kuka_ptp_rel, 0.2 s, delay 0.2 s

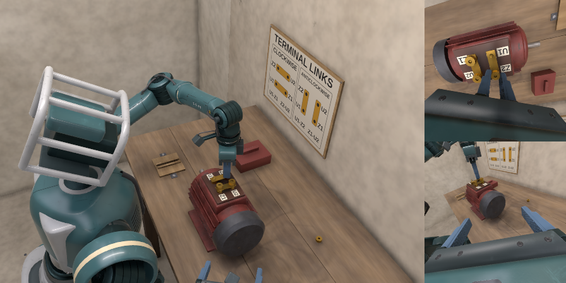R joints -38 49 69 138 -55 69 -39, 297 -291 229, 57 75 -34, 81 -58 7, 110. L joints 107 18 -83 91 -74 101 -130, 430 26 216, 1 0 -100, 43 90 0, 19. Torso joints 258. Base. Camera 37 -758 1074, 31 70 -65, 92 -40 0

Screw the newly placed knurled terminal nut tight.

L: PTP_REL {A1 -0.22, A2 0.09, A3 0.25, A4 0.01, A5 -0.12, A6 0.16, A7 -2.56}
L: GRIP(9.0)
